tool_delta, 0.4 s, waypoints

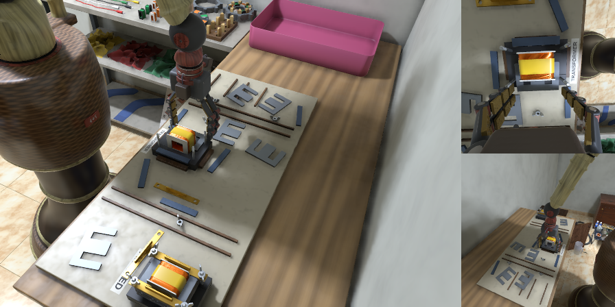R -77 636 709, 0 100 0, -91 1 42, 106. Base. Camera 692, 3 72 69, 100 -4 0

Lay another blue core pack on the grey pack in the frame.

R479480478500500484500 B500500501
